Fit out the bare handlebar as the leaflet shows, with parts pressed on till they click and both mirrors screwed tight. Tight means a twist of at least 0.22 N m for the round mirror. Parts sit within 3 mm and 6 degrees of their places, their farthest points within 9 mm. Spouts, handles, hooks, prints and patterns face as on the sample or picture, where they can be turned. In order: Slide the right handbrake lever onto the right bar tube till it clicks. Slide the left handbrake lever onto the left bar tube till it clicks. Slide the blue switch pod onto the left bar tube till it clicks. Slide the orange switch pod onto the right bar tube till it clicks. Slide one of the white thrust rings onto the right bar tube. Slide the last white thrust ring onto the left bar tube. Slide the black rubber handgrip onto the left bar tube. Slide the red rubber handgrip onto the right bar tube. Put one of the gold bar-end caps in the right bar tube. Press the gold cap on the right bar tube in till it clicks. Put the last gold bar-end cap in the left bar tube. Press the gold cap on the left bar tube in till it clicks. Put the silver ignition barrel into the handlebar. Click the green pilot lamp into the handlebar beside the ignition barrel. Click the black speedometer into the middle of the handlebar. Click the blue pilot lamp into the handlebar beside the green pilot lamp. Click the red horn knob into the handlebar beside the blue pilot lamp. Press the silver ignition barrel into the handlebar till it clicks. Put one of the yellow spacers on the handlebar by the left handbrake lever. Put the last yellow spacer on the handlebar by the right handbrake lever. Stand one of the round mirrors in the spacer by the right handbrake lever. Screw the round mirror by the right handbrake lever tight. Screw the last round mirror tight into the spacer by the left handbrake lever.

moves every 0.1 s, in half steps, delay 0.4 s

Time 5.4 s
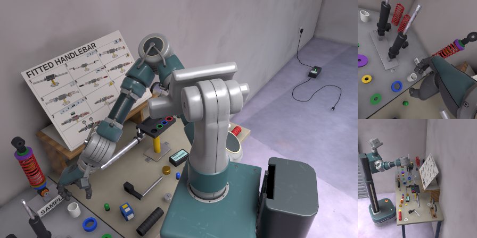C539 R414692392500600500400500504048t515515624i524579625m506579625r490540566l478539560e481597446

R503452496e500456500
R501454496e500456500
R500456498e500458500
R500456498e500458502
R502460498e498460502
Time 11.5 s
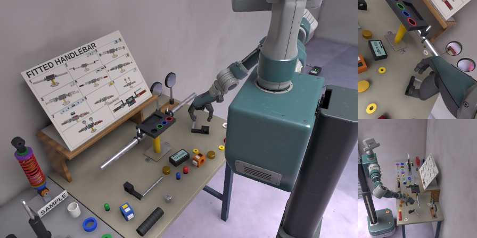C539 R519711507501600499402502519048t515515624i524579625m506579625r490540566l478539560e599605500

hold
hold
hold
hold
hold
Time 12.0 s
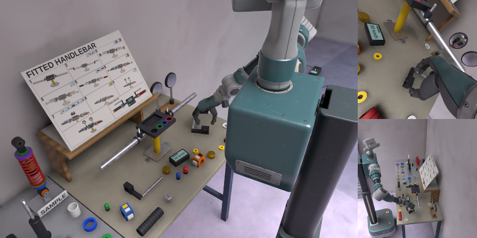C539 R522718512501600501401501517048t515515624i524579625m506579625r490540566l478539560e599609500

R501498492
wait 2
R503498494
hold
R503500496
R503506496
R503516496
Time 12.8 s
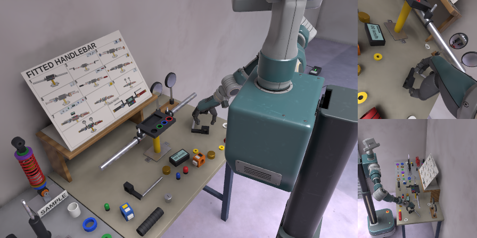C539 R521718512501600501401501517048t515515624i524579625m506579625r490540566l478539560e600609500

R504526499500498500500e516540493
R504530499e519550487
R505528497e517546487
R499522496
R499514496
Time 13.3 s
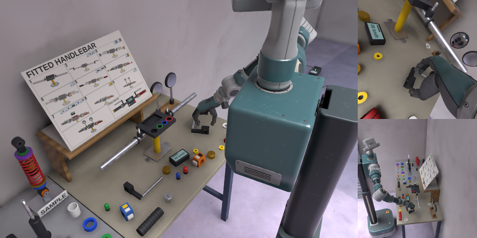C539 R522720512501600501401501517048t515515624i524579625m506579625r490540566l478539560e601614499

R501508494
hold
hold
hold
R499500496t500505500i500495500m500496500
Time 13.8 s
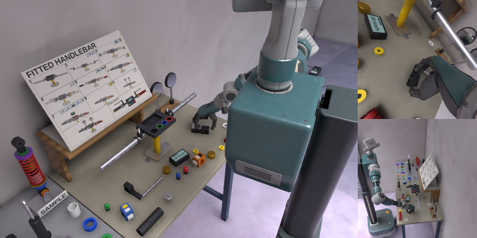C539 R522727512501600500401501516048t515515624i524579625m506579625r490540566l478539560e604622497

R499502496
R499502496500500502500i500495500m500496500
Rt500504500i500495500m500496500
Ri500496500m500496500
Rt500503500i500495500m500496500
Rt500499500i500501500m500496500
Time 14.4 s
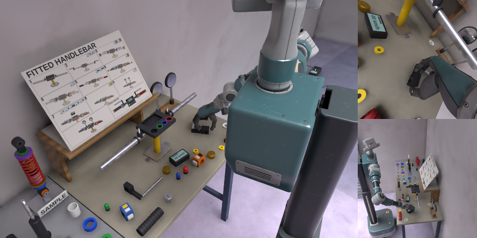C539 R522727512501600500401501516040t515519624i524574625m506576625r490540566l478539560e604623497

Ri500501500m500496500
Rt500501500i500499500m500501500
Rt501510498i500494499m500498499r500500499l500500499
R501496494t502518496i499491498m500495498r500500497l501500497
R501488494t502520495i499490497m500491497
R501478496r500500497l501501497
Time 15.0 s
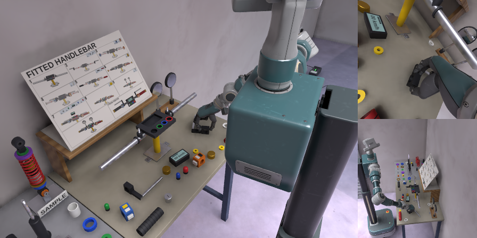C539 R522727513500600500401500516035t515520624i524571625m506570625r490540566l478539560e604623497

R504466499i499489498m500491497r500500497
R508456501r500500497l500500498
R518448513502502502500r500500497l500500498
R539442534501506506500e467396512
R546440559499514504500r500501497l500501498e473406505
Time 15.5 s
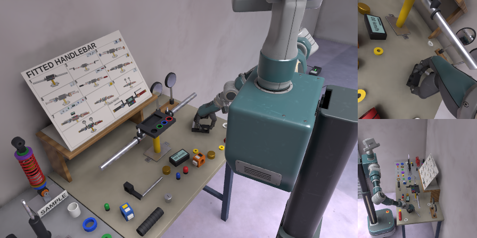C539 R522724513500600500401500516031t515523624i524569625m506570625r490540562l479540556e603618498

R538440580498524502500e469422502
R518444599497536495500
R496442611497544493500i498490497r500501499l500501498
R470444596497544493500
R447446568501540496500
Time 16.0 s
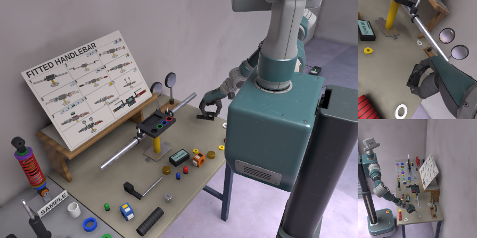C539 R530710526498600500403498525031t515523624i524569626m507569625r490541558l478541553e595595501

R435454531502530498500r499501499
R436464496506520501500
R449476476506512503500
R470486476
R486492485
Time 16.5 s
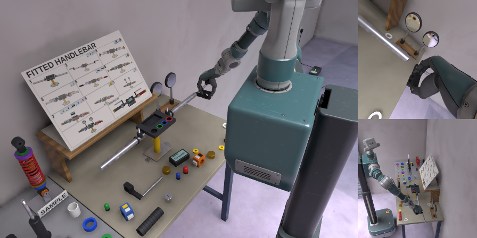C539 R521697546501600498417502556031t515523624i523569625m507569625r490542557l478542551e581584502

R494498491
hold
hold
hold
hold
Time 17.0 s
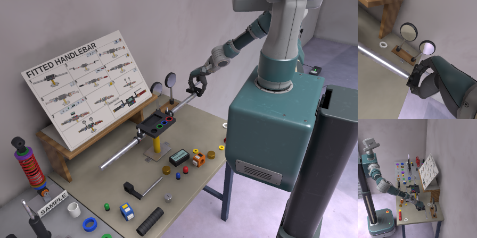C539 R513694543500600501420500560031t515523624i523569625m507569625r490542556l478542551e588590502

hold
R503498496
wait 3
Re502506500
Re516520499
Re529534497
Re533544496
Re534546494
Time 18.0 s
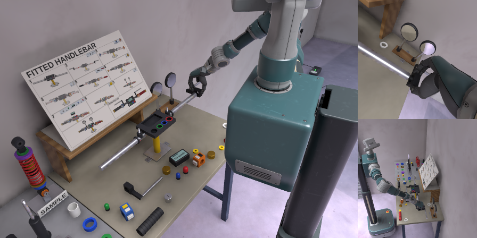C539 R513694543500600501420500560031t515523624i523569625m507569625r490542556l478542551e589591502

Re530542493
R499498496e519536495
Re513528496
hold
R499496494
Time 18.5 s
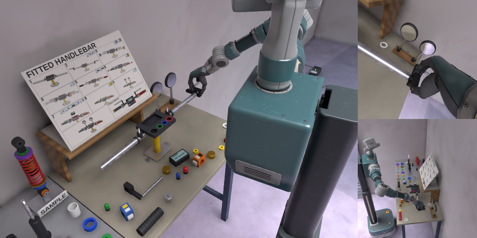C539 R514694543500600500420500560031t515523624i523569625m507569625r490542556l478542551e597601501

hold
hold
hold
hold
R501498496
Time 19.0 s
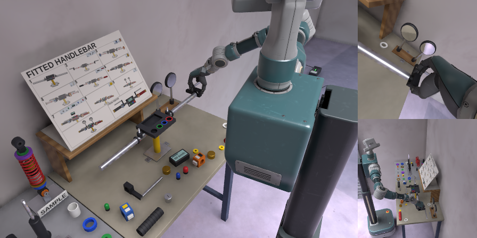C539 R513694543500600500420500560031t515523624i523569625m507569625r490542556l478542551e599604500

R499498496
hold
hold
R501496496502498500500
hold
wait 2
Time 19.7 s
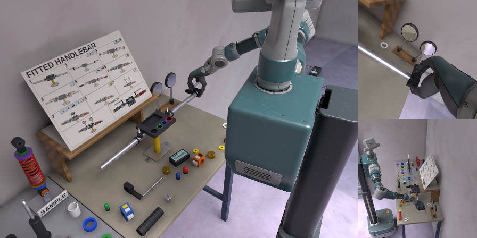C539 R513694543500600501420500560031t515523624i523569625m507569625r490542556l478542551e599604500

R501500494502502500500t502522494i499488497m499490497r500501500
R498500489504502499500t503528491i499485495m499487495
R493500484506502499500t503529491m499486495
R486498477t503530490i498484495
R478498463
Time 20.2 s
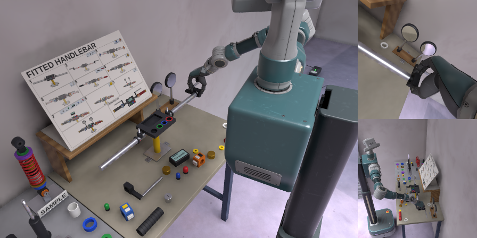C539 R513694543500600501420499560031t515523624i524569625m506569625r490542556l478542551e599604500

R467496449
R455496435
R447498423
R441498420
R442498418
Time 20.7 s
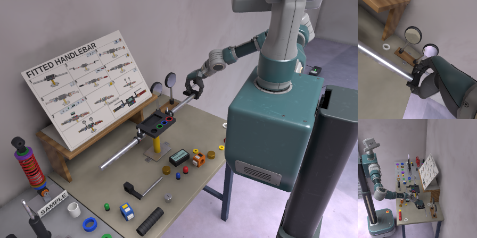C539 R508694536501600504420498561030t514524624i524568625m506569625r490543556l478542551e599609500

R443498420
R445498423
R451498436500502502500
R462498452500506502500
R478498476502518500500
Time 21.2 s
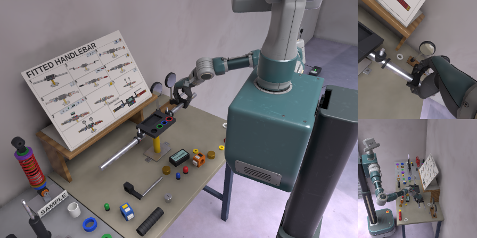C539 R494695517501600504420498561030t514524624i524568625m506569625r490543556l478542551e595633498

R492498490500528500500
R500498502500534502500
R503496505500536502500t507531490i498486496m500486495
R503496505502532502500
R503496507502524500500
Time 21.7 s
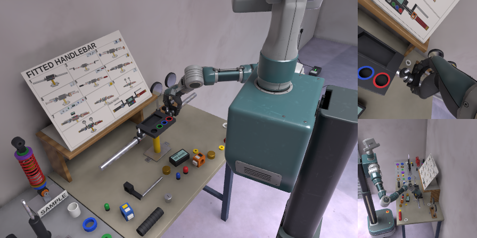C539 R486695507501600504428498569030t512523624i524567625m506569625r490543556l478542551e586648495

R501496504502514500500t510531490i497486496m500489496
Rm500492497
R501498504
hold
Rt512531489i497485495
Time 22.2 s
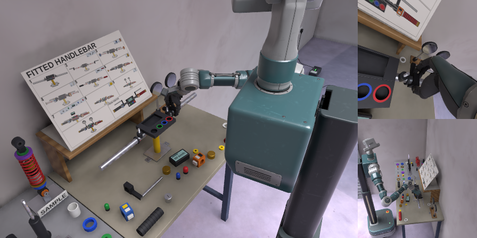C539 R486695507501600503445498583026t510524624i525567625m506564624r490543556l478542551e582653492

R498498500503502505500
R495498493506502509500t513531489
R489498484508500512500
R482498474504498511500i496484495
R478498467
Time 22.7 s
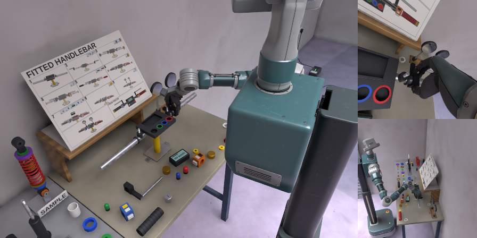C539 R486695507501600504445497584026t511524624i525567625m506565624r490543556l478542551e583653492

R476498467497498506500t515530489
R472498462t509528490i498485495m500490495
R473498458495494505500
R475498461
R476498467
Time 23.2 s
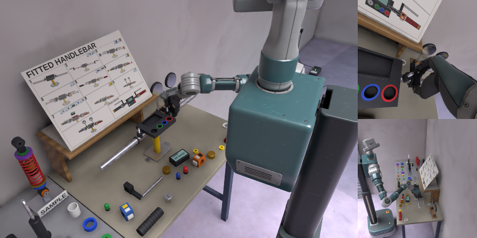C539 R485695505495600507446491584026t507526623i524568626m505566624r490543556l478542551e582656490

R478498474
R483498481497496504500
R493498495
R499496506500498502500e520478512
R502496511500498500500
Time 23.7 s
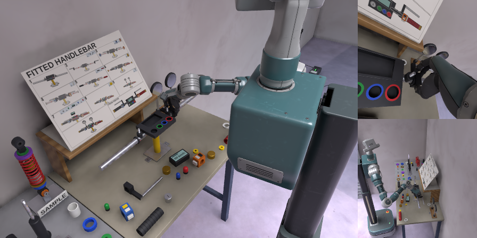C539 R485695504495600507446491584025t504529622i524569626m503568624r490543556l478542551e581658490

R502496511502498500500
R501496508
hold
hold
R498498502500502500500t505514497i498493498m500495498
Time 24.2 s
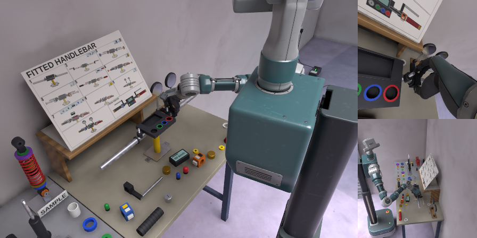C539 R485695505495600508446491584025t507527622i525568625m505566624r490543556l478542551e583655491

R498498500t499500500i500501500m499500500
R498498498t500499500m500501500
R501498494t500499500i500502500m500502500
R505490495t501499500i500502500m500503500
R511478498t501499500i500503500m500503500
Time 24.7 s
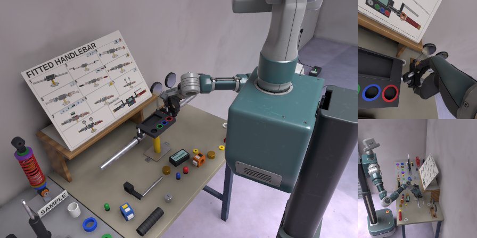C539 R485695505496600507447491584027t506525623i525568625m505566624r490543556l478542551e583655491

R518458503t504493501i499508500m501510501r500499502l500499503
R523448506t506493501i499508500m501508501r500497504
R519452506500498500500t506495501i499505500r500498506l501498506
R512466502t504498501i499500500r500499504l500499504
R506484499m501501500l500500503
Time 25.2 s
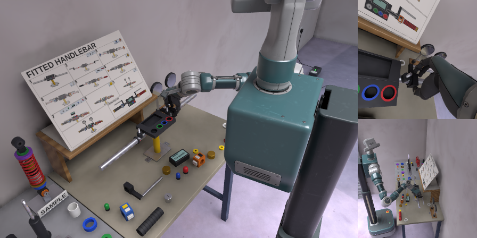C539 R486690505495600508447491584036t508521623i525574625m505572624r490543557l478541551e584653492

Rt502500500r500500502l500500502
hold
Rr500500502
Rr500500502l501500501
hold
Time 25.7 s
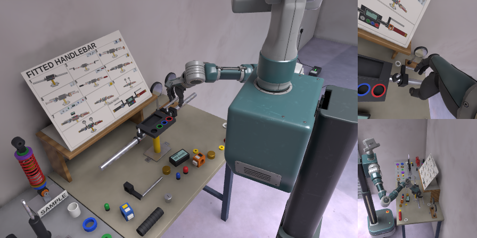C539 R489683506495600508446491584046t515516624i524577625m506577625r490540564l478540558e587648495

R500498498
R500498500l500499501
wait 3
R497496485500502502500t500498500i500502500m500501500
R491492470499506504500
R480488443496510509500i500501500m500501500
R472484422496514513500
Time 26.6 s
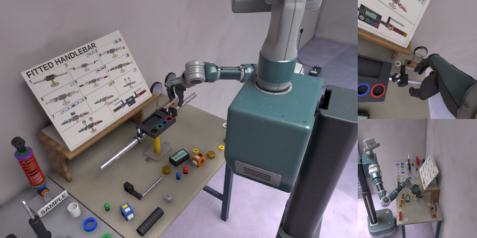C539 R489683506495600508446491584046t515516624i524577625m506577625r490540566l478539560e587648495

R464482398493516517500e436562470
R458480385492516519500e424566462
R460486377488510520500e429562454
R462492375482498519500e446554453
R467502378474482520500e475542459
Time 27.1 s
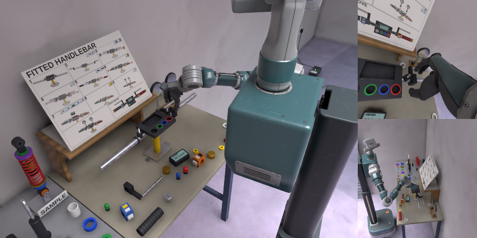C539 R483680491487599505455489589049t515515624i524579625m506579625r490540566l478539560e577658490

R469508378470470519500e496536465
R471516379468462521500e512530468
R471518379468460521500e520526469
R472526385468460521500e528522471
R473538393469464523500e534520470
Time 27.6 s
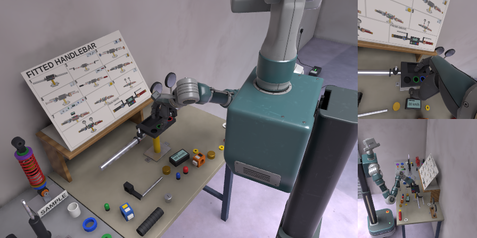C539 R473679460471595486451497587049t515515624i524579625m506579625r490540566l478539560e565672479

R473564412473470524500
R476586433477478524500
R478604455481488525500
R477610471484494523500
R474600487489496518500
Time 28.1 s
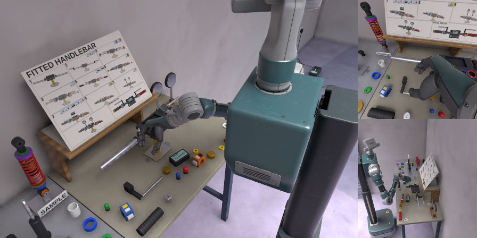C539 R465688431464580452425506566049t515515624i524579625m506579625r490540566l478539560e571678470

R467580502494498513500
R460556519496500509500
R456536531
R457522533
R462514528
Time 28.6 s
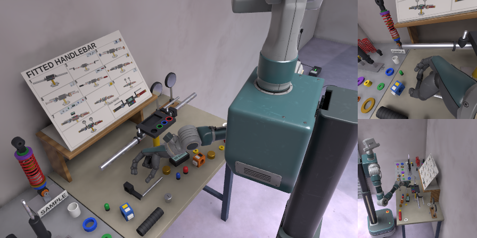C539 R457711424455566440420501560049t515515624i524579625m506579625r490540566l478539560e578683461

R474508518
R484504511e483492517
Re490492512
hold
hold
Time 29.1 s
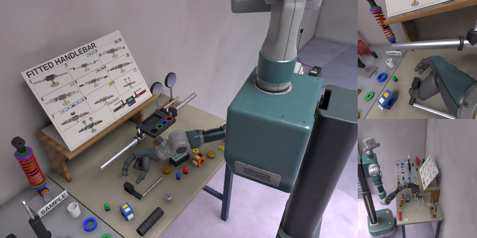C539 R447717431454564439420499560049t515515624i524579625m506579625r490540566l478539560e570682464

hold
R499508496
R497516493
R496528489
R496534489
R496536489
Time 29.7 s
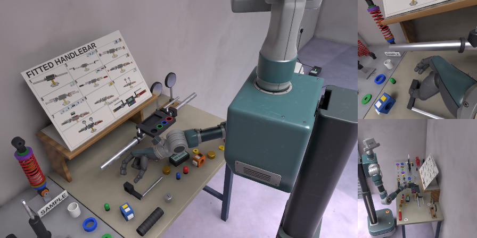C539 R446718432453565440420499561049t515515624i524579625m506579625r490540566l478539560e568682465

R496532489
R496524491500500498500
R497514493
R499504496500500500500
hold
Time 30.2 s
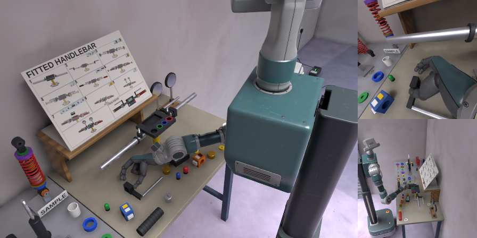C539 R445725430454565439420499561049t515515624i524579625m506579625r490540566l478539560e567684461

R502500498
hold
Rt500503500i500497500m500498500
R500502498t500505500i500495500m500495500
Rt500505500i500495500
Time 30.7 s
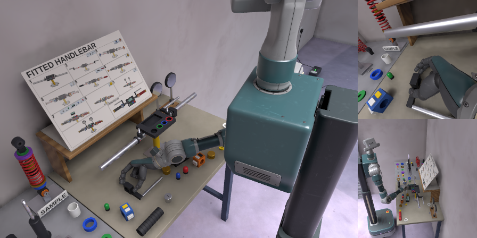C539 R444728429454565439420500561049t515515624i524579625m506579625r490540566l478539560e566684460

R501502496t500504500i500495500m500495500
Rt500504500i500495500m500495500
Ri500495500m500496500
Rt500504500i500495500m500495500
Rt500502500i500498500m500499500
Rt501510498i499496499m500496499r500500498l501501498
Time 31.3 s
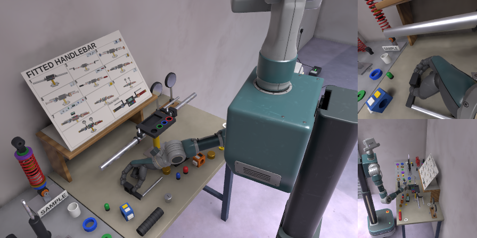C539 R444729429454565439420500560037t515520624i524572625m506572625r490540566l478539560e566684460

Rt501518496i499492498m499493498r500500497
Rt502520495i499491497m499492497r500500497l501500497
Rt502521495i499489497m500490497r500500497l501500497
R503498496r500500497
R505496493r500500497l500500498
R512496490r500500497l500500498
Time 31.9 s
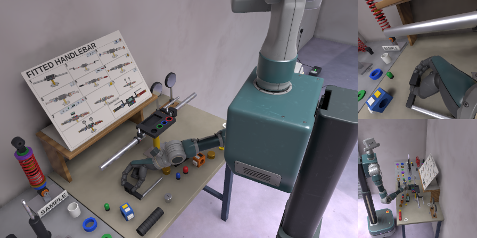C539 R445729429454565439420500560031t515523624i524569626m506569625r490540564l479540558e566684460

R514498488
R512500490r500501497l500501498
R507502493
hold
Rr500501499l500501499
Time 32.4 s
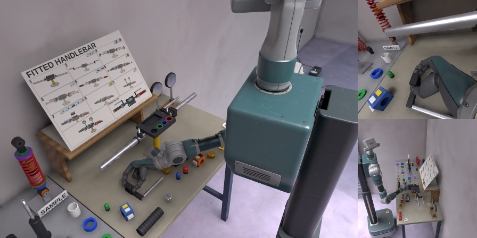C539 R446728428454565439420500560031t515523624i524568625m507569625r490540559l479539554e568685459

hold
hold
Rt501510498i499495499m499495498
Rt499500500i500499500m500499500
Rt500499500i500501500m500501500
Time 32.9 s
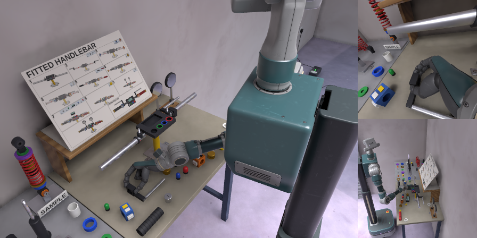C539 R447729427454565439420500560032t515522624i524569625m507569625r490542556l478541552e569685458

Rt500499500i500502500m500502500
R500500498500500498500t500499500i500502500m500503500
R500498498t500498500i500503500m500503500
R502490500t500493500i500508500m500508500r500500503l500499502
R506478503t500495500i500507500r500499504l501497503
R509462508500500502500l501498505
R510452510r500499505
R509456508
R507468505r500500504l500500502
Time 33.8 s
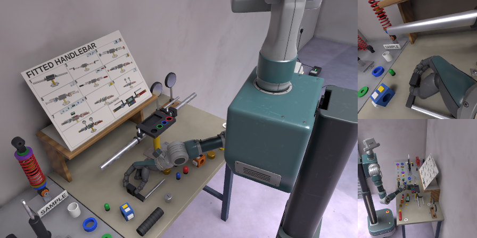C539 R447728428455565439420501560045t515516624i524576626m507577626r490541558l478541553e569685460

hold
Rl500500502
Rr500500501
hold
R500498498
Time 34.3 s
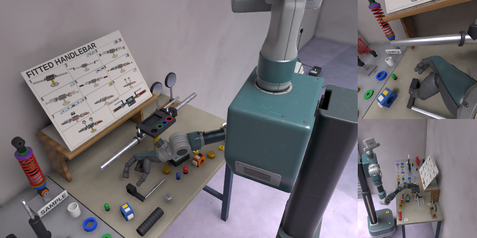C539 R449718430454565439420500560049t515515624i524579626m507579625r490540565l479539558e572682463

R499498496505500497500
R499498494512500492500
R496496491523500484500
R494496489533500476500e458504496
R491494484540500469500
R491496484547500466500
